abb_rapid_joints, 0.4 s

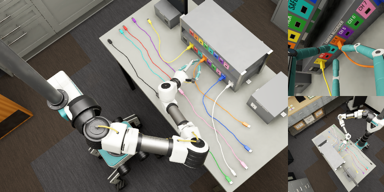R joints 74 50 -118 118 -20 -57 -71, 640 -96 88, 87 23 -43, -41 -11 -90, 30, tips 0 -22 200, 19 10 199, -19 11 200. Torso joints 396. Base. Camera 144 -611 1428, 11 38 -92, 79 -60 -15
MoveAbsJ [74.4,50.3,-118.0,117.8,-19.5,-56.5,-71.2], vmax, fine, tool0;
g_MoveTo 30.3;
Set_thumb [0.0,-21.6,199.7];
Set_index [18.6,10.4,199.5];
Set_middle [-18.8,10.8,199.9];
Set_torso [395.7];
Set_base [0.0,0.0,0.0];

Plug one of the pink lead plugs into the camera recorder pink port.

MoveAbsJ [89.1,64.5,-126.3,113.0,-17.1,-7.6,-86.1], vmax, fine, tool0;
g_MoveTo 30.0;
Set_index [18.8,10.4,199.4];
Set_middle [-18.9,10.7,199.9];
